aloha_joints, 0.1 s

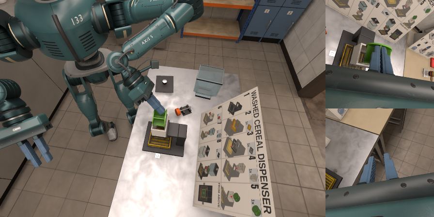R joints 114 44 -109 120 -124 67 -98, 530 -139 258, 74 7 -67, 9 -100 0, 20. L joints 117 42 -115 124 57 -95 152, 491 238 243, 63 43 -64, 77 -44 46, 2. Torso joints 378. Base. Camera 746 146 708, -48 19 -86, 36 93 0
[2.034, 0.742, -2.002, 2.168, 0.993, -1.651, 2.651, 0.02, 1.990, 0.763, -1.897, 2.102, -2.170, 1.165, -1.706, 0.18, 0.378, 0.000, 0.000, 0.000]

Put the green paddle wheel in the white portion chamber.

[1.994, 0.737, -2.019, 2.171, 0.950, -1.645, 2.680, 0.00, 1.990, 0.763, -1.897, 2.102, -2.170, 1.165, -1.706, 0.18, 0.378, 0.000, 0.000, 0.000]
